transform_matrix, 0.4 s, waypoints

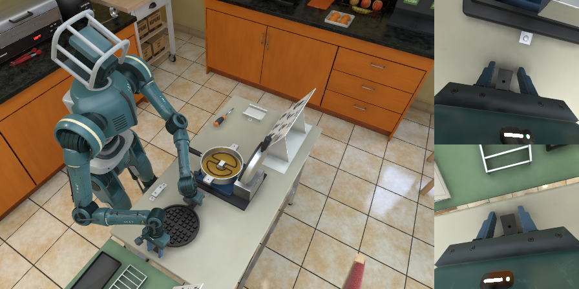R 369 -367 18, -6 -25 -97, -97 24 -1, 47. L 444 -76 18, 5 27 -96, 97 -24 -2, 48. Base. Camera 798 -869 1358, -20 65 -74, 95 31 1
right matrix: -0.234 -0.971 -0.056 0.369 -0.937 0.241 -0.252 -0.367 0.258 -0.007 -0.966 0.018; gripper: 0.047
left matrix: 0.240 0.969 0.050 0.444 0.932 -0.245 0.267 -0.076 0.271 -0.017 -0.962 0.018; gripper: 0.048
base: 0.000 0.000 0.000

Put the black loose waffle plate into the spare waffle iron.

right matrix: -0.234 -0.971 -0.056 0.369 -0.937 0.241 -0.252 -0.367 0.259 -0.007 -0.966 0.018; gripper: 0.000
left matrix: 0.240 0.969 0.050 0.443 0.932 -0.245 0.267 -0.076 0.271 -0.017 -0.962 0.018; gripper: 0.000
